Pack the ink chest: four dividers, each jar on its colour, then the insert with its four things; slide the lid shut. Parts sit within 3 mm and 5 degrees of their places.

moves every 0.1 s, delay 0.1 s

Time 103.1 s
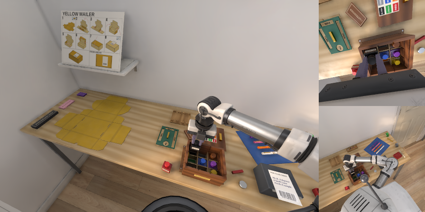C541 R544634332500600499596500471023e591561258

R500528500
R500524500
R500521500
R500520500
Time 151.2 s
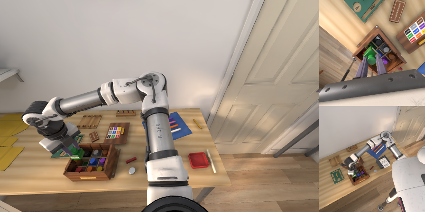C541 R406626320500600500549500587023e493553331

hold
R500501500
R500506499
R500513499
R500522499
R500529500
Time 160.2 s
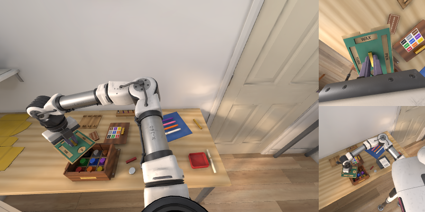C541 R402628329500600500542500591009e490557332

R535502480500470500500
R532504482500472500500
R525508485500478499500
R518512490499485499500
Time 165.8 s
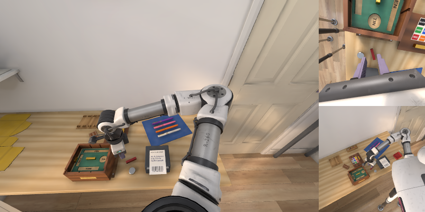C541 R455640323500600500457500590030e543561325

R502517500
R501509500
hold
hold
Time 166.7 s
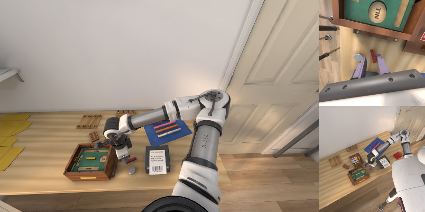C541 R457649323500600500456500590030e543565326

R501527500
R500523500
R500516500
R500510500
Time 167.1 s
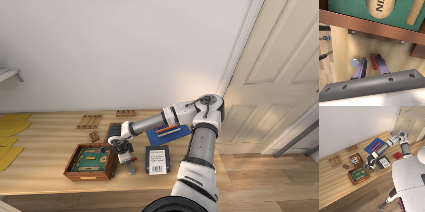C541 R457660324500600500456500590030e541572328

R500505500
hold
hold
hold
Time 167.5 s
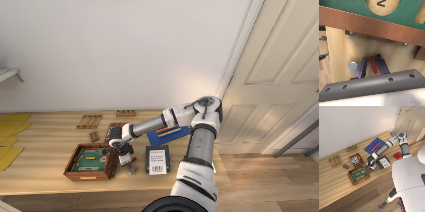C541 R457662323500600500456500590030e541573328

R500499500500500500479
hold
hold
hold
hold
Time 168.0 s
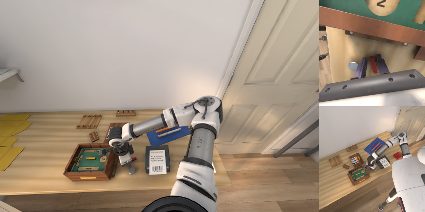C541 R457662323500600500456500590022e541573328

hold
hold
hold
R500500500500500500497
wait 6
R500495500
R500487500
R500473500
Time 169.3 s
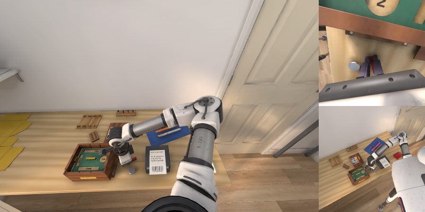C541 R457662323500600500456500590011e541572328

R500461500
R497451500500498500500
R494447499500496500500
R485452497500491500500
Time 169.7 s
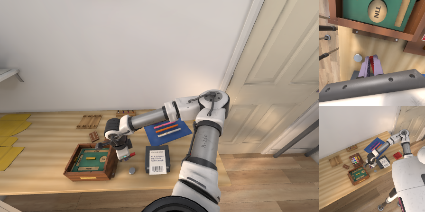C541 R457647324500600501455499589011e543564326

R476462495500486500500
R464476493499479500500
R456487491499474499500
R452495490500471499500
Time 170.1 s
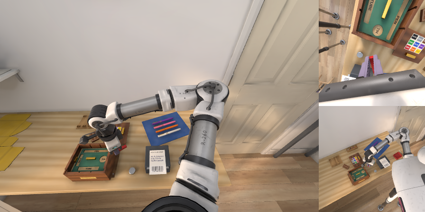C541 R445630321500600500435500576011e531557329

R451499490500470500500
R451501490500469500500
R450501490500469500500
R451501490500470500500
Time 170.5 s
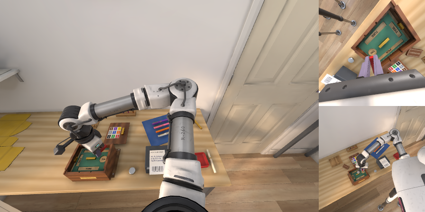C541 R425630317501600500409501542011e509560334

R454502491500472501500
R461504492500476501500
R469507494500481500500
R480510496500488500500
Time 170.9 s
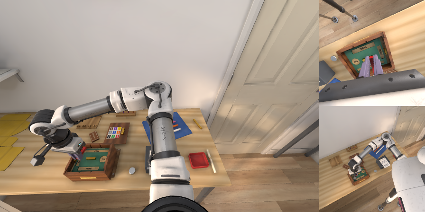C541 R409631314500600500400500509011e496562334

R489511498500494501500
R496507500500497501500
R499503500
R500500500
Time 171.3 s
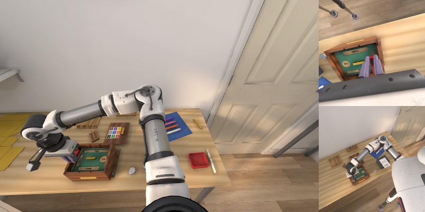C541 R403634313500600500400500496011e490565334

hold
hold
hold
R500504503
R500508507499501499500
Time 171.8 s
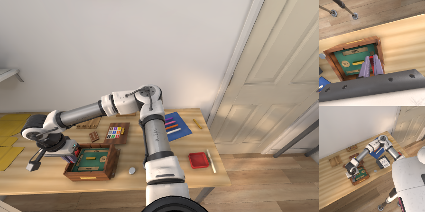C541 R403635314500600500400500496011e490565334

R500514506501501499500
R500518503503500500500
R500517500504499501500
R500513499503500500500
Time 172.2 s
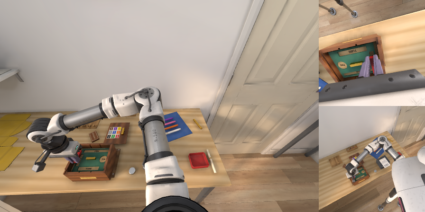C541 R403641315500600502400500496011e489568334

R500509499
R499506499500500500500
R499504499498500501500
R499503498497500500500
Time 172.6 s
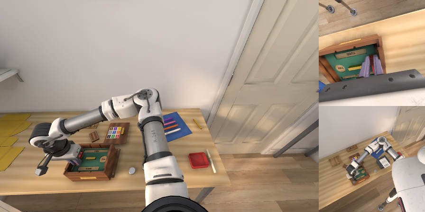C541 R403644315500600504400501497011e488569334

R499502499495500500500
R499502499494500500500
hold
hold
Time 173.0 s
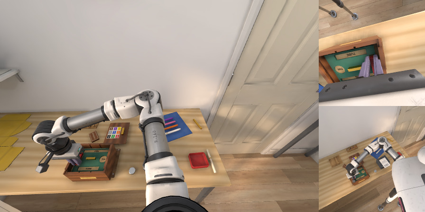C541 R403644315500600497400500497011e489571335

hold
R500500500500500500500
hold
hold
hold
R499500500500500500503
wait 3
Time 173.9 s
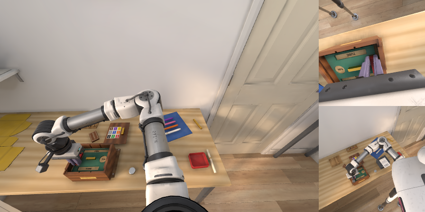C541 R403644315501600497400501497011e489571335

hold
hold
hold
R500495500499500500500
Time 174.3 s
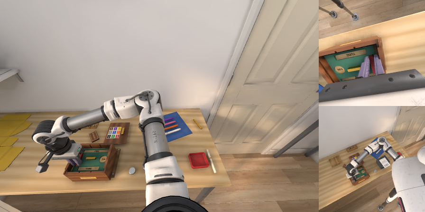C541 R403644315501600497400501497014e489571335

R500489500
R502480500
R507474500501502500535
R520474499501507500500
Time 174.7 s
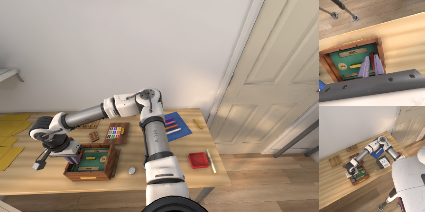C541 R404638315501600497400500497014e490569334

R535480499501512500500
R549488499501516500500
R558495499501519499500
R563499498500520499500
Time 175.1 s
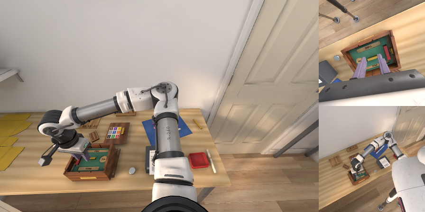C541 R422631314500600499402500519047e509561334

R564500498500520500500
R564501498500520500500
R562502499501520499500
R555507499500518499500
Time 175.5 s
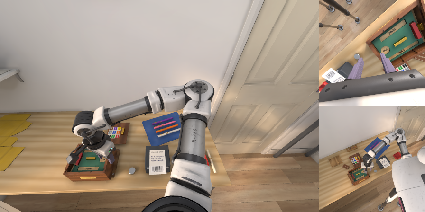C541 R445631313500600499410500543049e529559330

R546512499500515500500
R533518499500511500500
R522521499500507499500
R513523499500504499500
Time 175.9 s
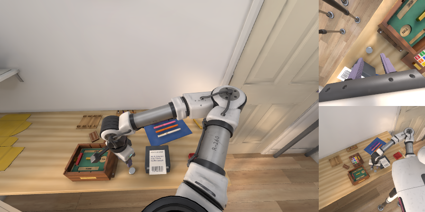C541 R463638313500600500420500560049e550560321

R509524500
R505521500500501500500
R503516500500501500500
R501509500
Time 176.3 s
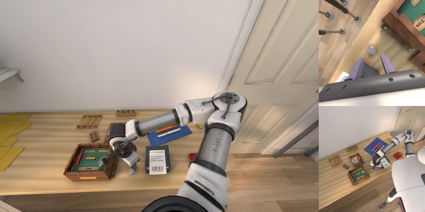C541 R466646312500600500422500562049e551564321

hold
hold
hold
R500504500500501500500
R500511499500502500500
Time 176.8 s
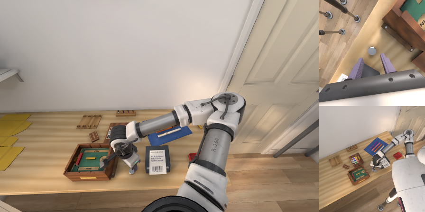C541 R466647312500600500422500562049e551564321

R499520499500504500500
R498525499500505500500
R499524500500504500500
R500520500500503500500
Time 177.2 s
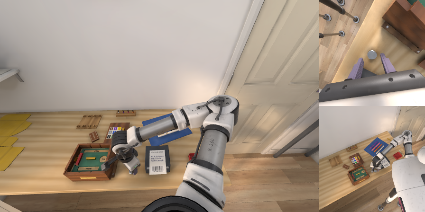C541 R465656312500600500426501567049e549570323

R500515500
R499510500
R500505500
hold
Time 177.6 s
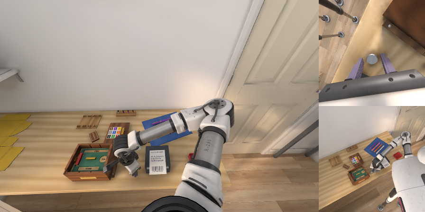C541 R465661312500600500427500568049e549573324

hold
hold
R500500500500500500478
hold
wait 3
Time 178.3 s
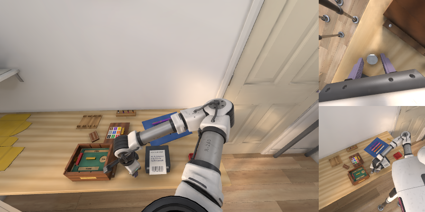C541 R465661312500600500427500568047e549573324

hold
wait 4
R500493500
R500484500
R500470500
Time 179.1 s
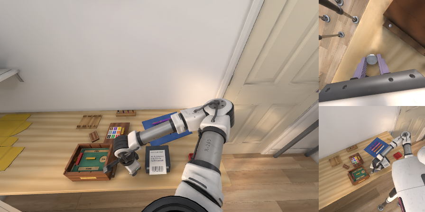C541 R465660312500600500427500568031e549572324

R498458500
R493447502500501500500e503473494
R486445504500503500500e494475498
R471454507500507500500
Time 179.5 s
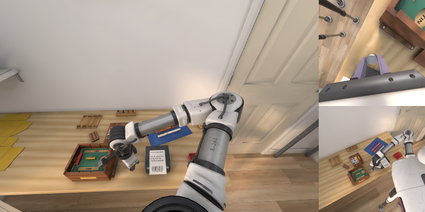C541 R464644312500600500427500568031e550563321

R456467510500511500500
R445484513500513500500
R443496513500513500500
R451504511500511500500
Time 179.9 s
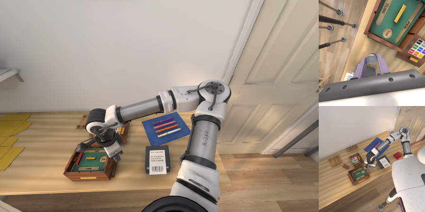C541 R449630316501600500437500577031e536556327

R463507509500508501500
R477510506501505501500
R487512503501503501500
R494508502
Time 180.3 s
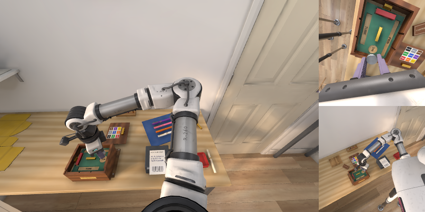C541 R432633320501600500447500585031e518558332

hold
hold
hold
R501505499
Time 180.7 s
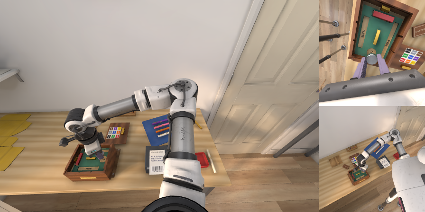C541 R431634321500600500448500585031e518559333

R501510498500501500500
R500517498
R499520499
R500518500
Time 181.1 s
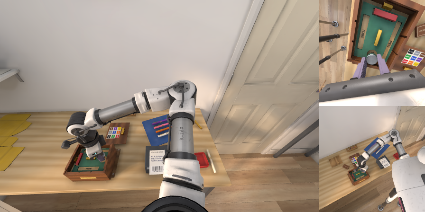C541 R431640320500600500448500586031e517562333

R500512500
R500508500
R500506500
hold
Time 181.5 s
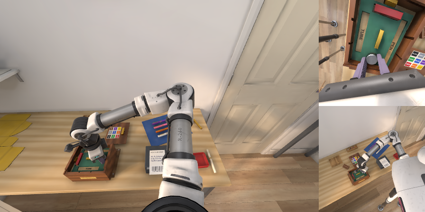C541 R431644320500600500448500586031e517564334

hold
R500500500
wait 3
R500500500500500500510
R500500500500500500505
hold
hold
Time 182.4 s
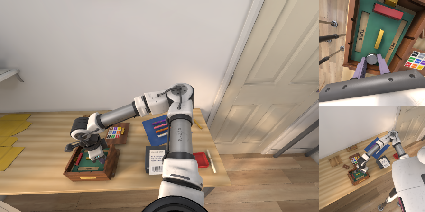C541 R431644320500600500448500586039e517564334

hold
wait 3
R500494500
R501488500
R503478501500501500500
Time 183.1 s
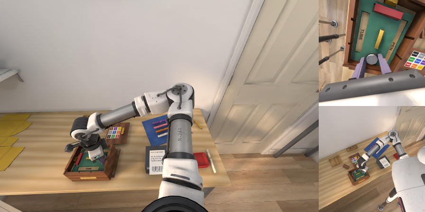C541 R431643320500600500448500586036e517563333

R507473504500503500496
R520474511500508500500
R535481519500513500500
R549489526500518500500
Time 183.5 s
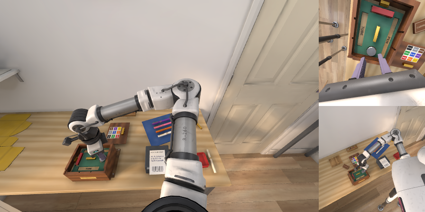C541 R437633323500600500455500589036e527557330

R556495529500520500500
R559499531500522499500
R559500531500522499500
R559500530500522500500
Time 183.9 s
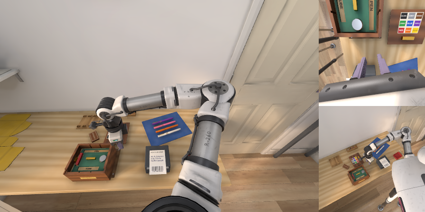C541 R459631335500600500483500598032e549555320

R560500530500522500500
R560500531500522500500
R559500531500521499500
R558501531500521500500
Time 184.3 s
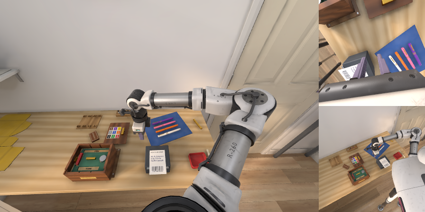C541 R484631347500600500514500599032e565555308

R559500531500522500500
R559500531500522500500
R559500530500522499500
R559500531500522499500
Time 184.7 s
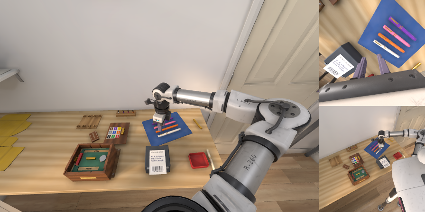C541 R505631358499600500540500592032e572556300

R559500531500522499500
R559500531500521500500
R559500530501521500500
R559499531501522499500
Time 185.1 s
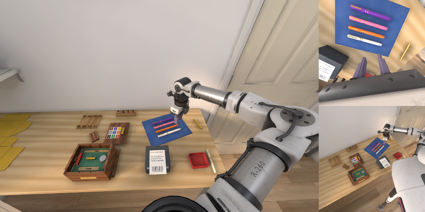C541 R533631372499600499569501573032e576558295

R558501530500522499500
R553506528500519499500
R546511524501517499500
R533516518501512499500
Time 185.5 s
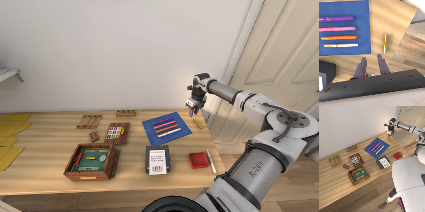C541 R553632382500600499585501552032e576561297

R522520513501508500500
R513523508500505500500
R509525505500503500500
R504522503
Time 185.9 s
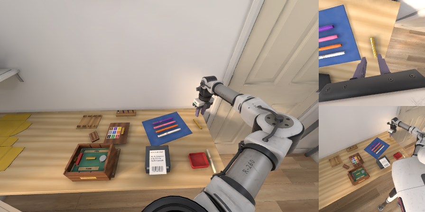C541 R564641388499600499592501539032e575568301

R502518502501501499500
R500510501
R500504500500500500500
hold
